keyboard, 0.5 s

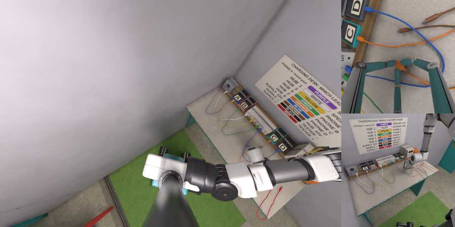R 638 1109 128, 48 86 20, -79 52 -33, 15, tips 0 -12 198, 13 6 199, -13 6 198. Base. Camera 1140, -1 93 36, 100 1 0

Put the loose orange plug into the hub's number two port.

> r7 x15
